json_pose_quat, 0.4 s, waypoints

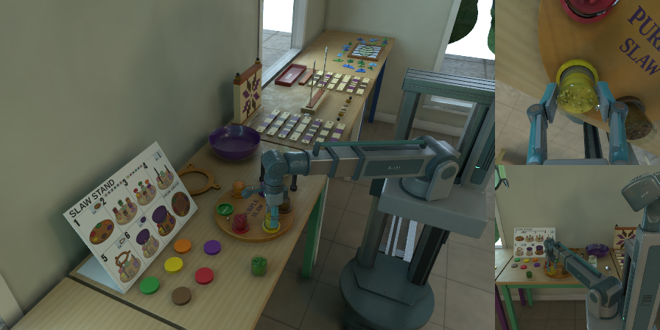R 417 -452 64, 0 0 -100, -81 -59 0, 49. Base. Camera 1331 -120 971, -74 -35 -58, -43 91 0
{"arm": {"position": [0.417, -0.452, 0.064], "rotation": [0.001, 0.892, -0.452, -0.001], "gripper": 0.049}, "base": [0.000, 0.000, 0.000]}

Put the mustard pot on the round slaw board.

{"arm": {"position": [0.417, -0.452, 0.058], "gripper": 0.066}}
